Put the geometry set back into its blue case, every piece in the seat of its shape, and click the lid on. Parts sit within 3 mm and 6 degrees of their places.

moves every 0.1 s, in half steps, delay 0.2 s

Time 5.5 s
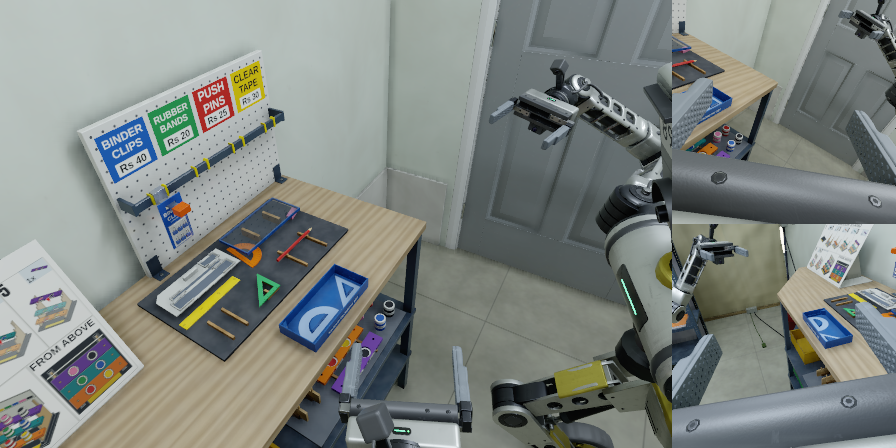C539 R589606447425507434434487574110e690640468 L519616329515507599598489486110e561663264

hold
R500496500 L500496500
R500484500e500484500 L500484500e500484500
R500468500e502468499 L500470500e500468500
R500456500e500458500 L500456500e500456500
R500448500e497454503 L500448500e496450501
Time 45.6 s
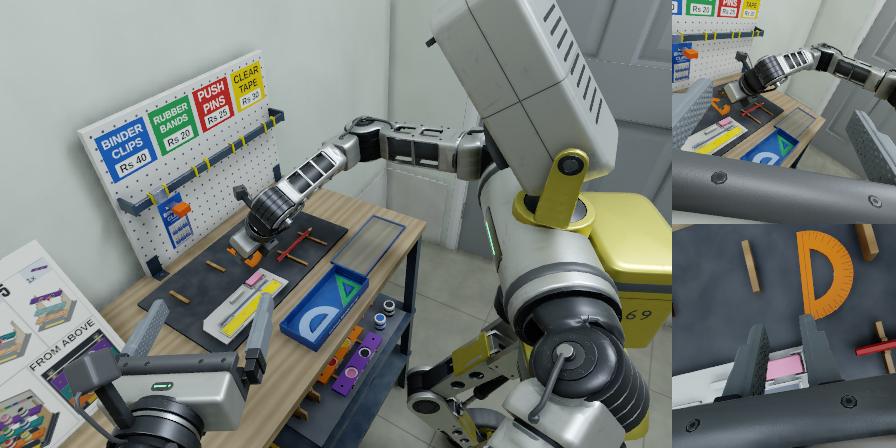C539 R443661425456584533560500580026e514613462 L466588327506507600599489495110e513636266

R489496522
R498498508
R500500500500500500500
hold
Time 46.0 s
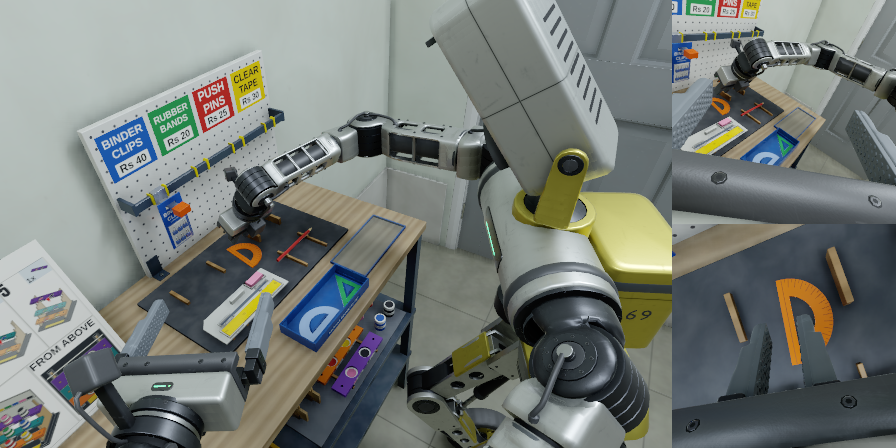C539 R438659436461586534566500575022e515612464 L466588327506507600599489495110e513636266

hold
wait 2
R496516505
R491534508
R486550512
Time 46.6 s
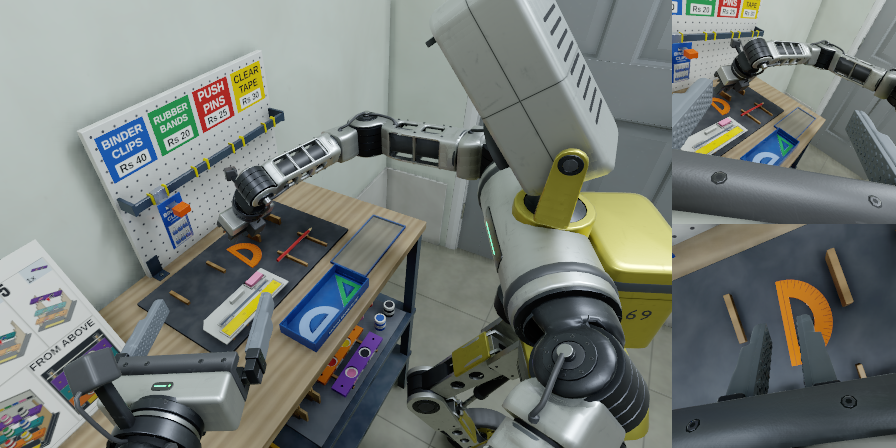C539 R438659436461586534566500575022e515612464 L466588327506507600599489495110e513636266

R484556512
R487552510
R494542506
R498530501
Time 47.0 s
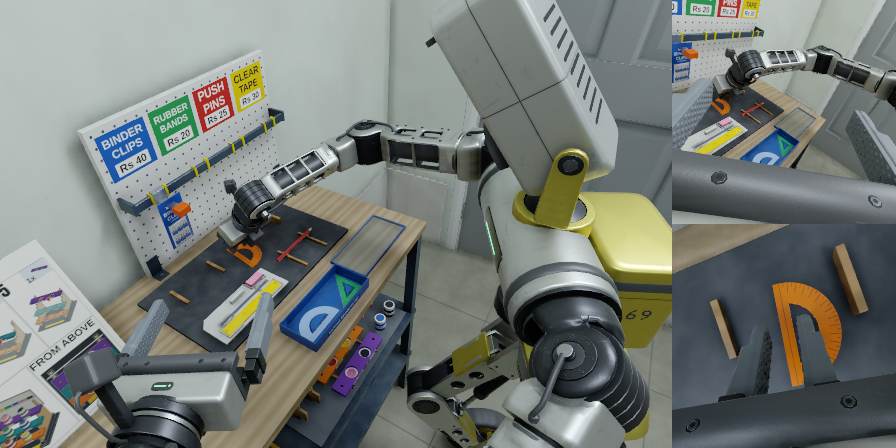C539 R435670438462586534566500575022e515616462 L466588327506507600599489495110e513636266

R500520500
R500510500
hold
hold
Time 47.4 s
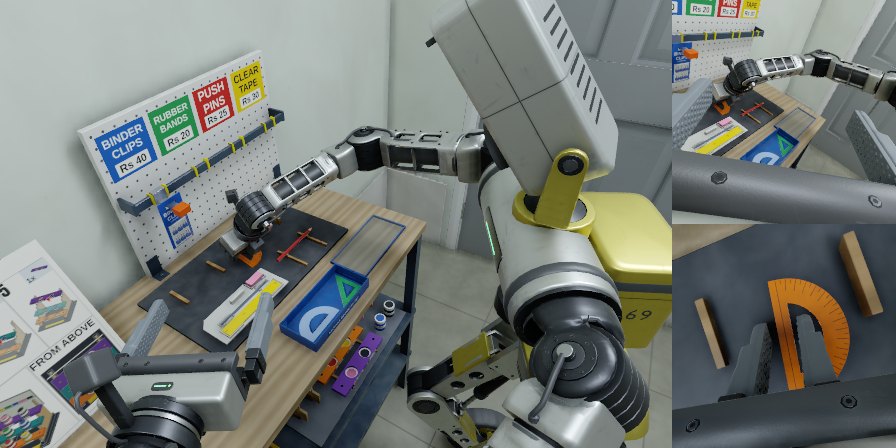C539 R435676439461586534566500575022e515620462 L466588327506507600599489495110e513636266

R500500500500500500486
hold
hold
hold
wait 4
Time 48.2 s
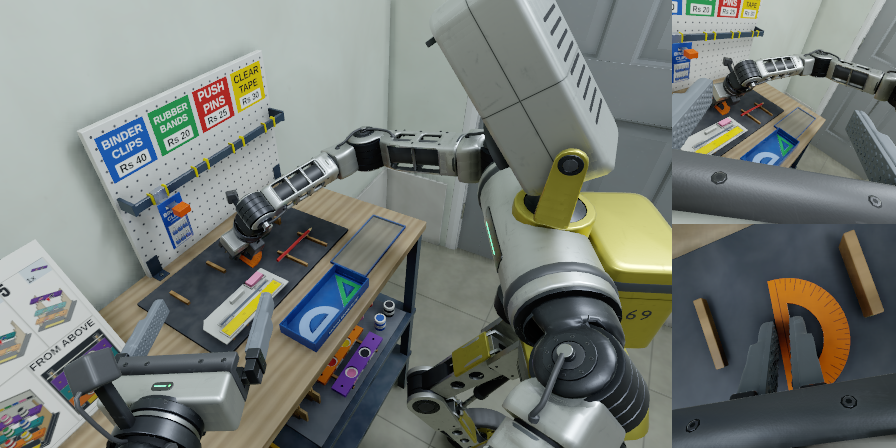C539 R435676439461586534566500575011e515620462 L466588327506507600599489495110e513636266

R500480500
R502460496500498500500e498476505
R515452482500486500500e509472520
R530462467500474500500e516480528
R536472461500466500500e519488530
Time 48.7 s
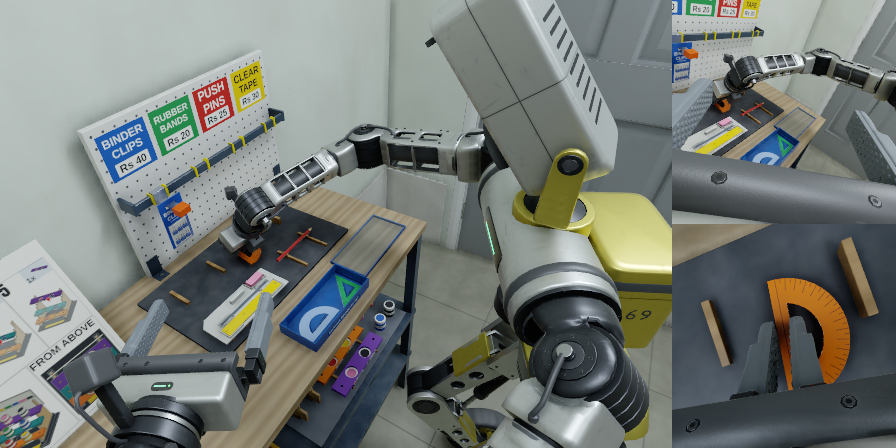C539 R435672438461586534566500575011e515618462 L466588327506507600599489495110e513636266

R538480458500464500500e521492529
R539484455500462500500e520490528
R541486454500462500500
R542488456499464498500
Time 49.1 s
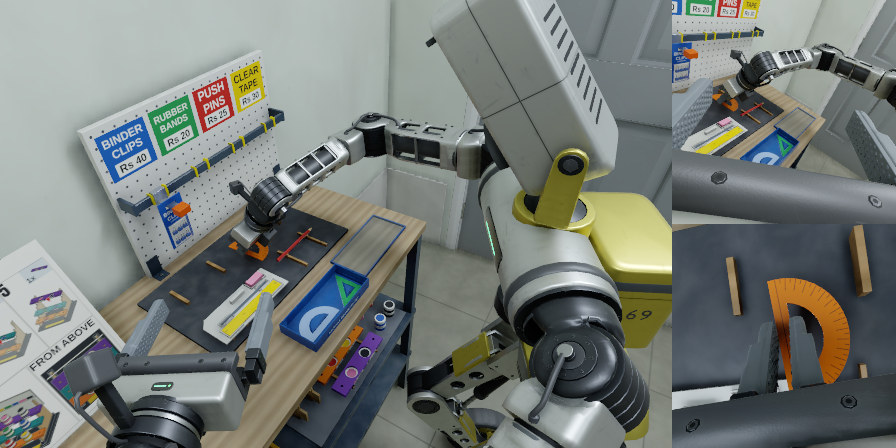C539 R442665431454585525547500588011e518614468 L466588327506507600599489495110e513636266

R541488454499464498500
R541490454500462500500
R541492454500462500500
R542494456500464500500
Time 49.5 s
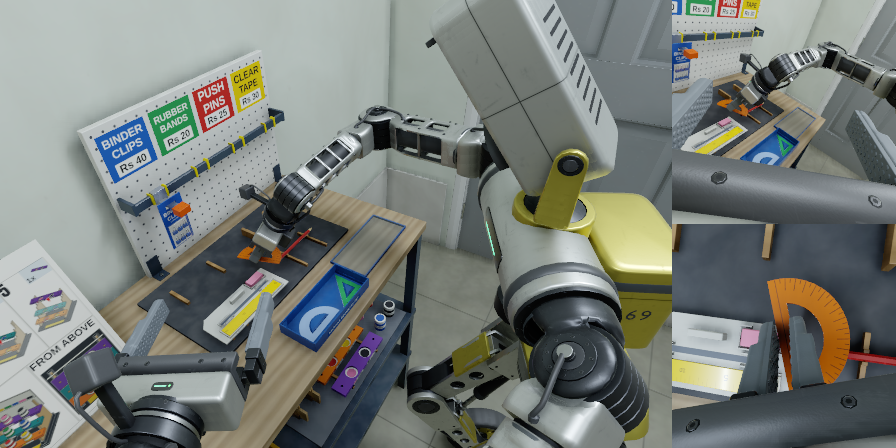C539 R451662421449586511521500598011e522613473 L466588327506507600599489495110e513636266

R542496456500464500500
R543498455500462500500
R543498455499462498500
R543498455499464498500
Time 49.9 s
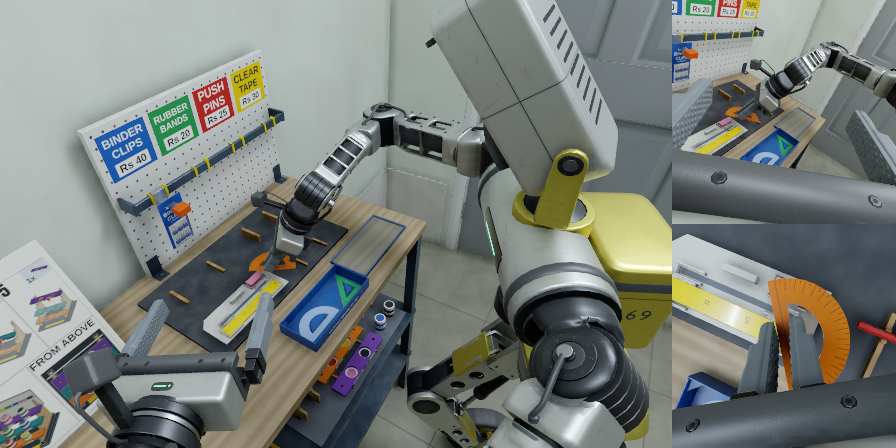C539 R460661411448585497494500600011e525613475 L466588327506507600599489495110e513636266

R542498456500464500500
R543500457500462500500
R543500457500462500500e502492503
R544500457500464500500
